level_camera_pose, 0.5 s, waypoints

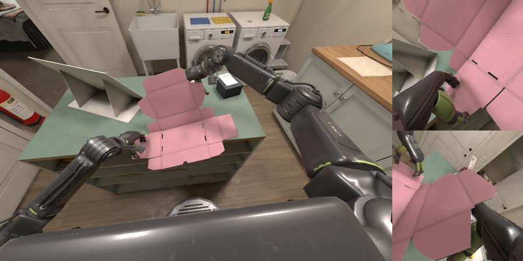R -30 407 517, -10 98 16, -98 -13 17, 96, tips 15 -36 106, 21 130 107, 4 130 108, -13 131 105, -31 125 83. L -256 537 279, 1 100 1, -2 1 -100, 70, tips 15 -4 124, 24 -89 125, 6 -88 125, -10 -40 66, -21 -39 59. Base. Head -6 55. Camera 1403, 0 82 57, 100 0 0
R493602379490598516402487517096t500500500i500500500m500500500r500500500l500500500 L436634320501600501498501400070t500500500i500500500m500500500r500500500l500500500 B500500500 E500500

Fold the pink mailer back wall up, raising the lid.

R490592364486598512402484511096t501499499r500501500l500499500 L436638319502600496498496400078t500500501m502483502r500500499
